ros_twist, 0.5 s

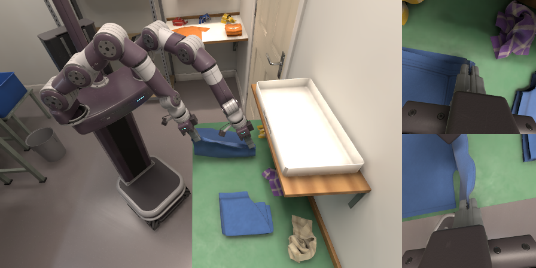R 442 128 927, 33 20 -92, 68 -73 8, 3. L 618 298 855, 47 13 -87, 66 -71 25, 4. Base. Camera 932 -309 1653, -50 47 -73, 74 67 -7

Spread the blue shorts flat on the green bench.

right_twist: {linear: {x: 0.001, y: -0.001, z: -0.001}, angular: {x: 0.00, y: 0.00, z: 0.00}}
right_gripper: {position: 0.000}
left_twist: {linear: {x: 0.002, y: -0.003, z: 0.000}, angular: {x: 0.00, y: 0.00, z: 0.00}}
left_gripper: {position: 0.001}
cmd_vel: {linear: {x: 0.000, y: 0.000}, angular: {z: 0.000}}
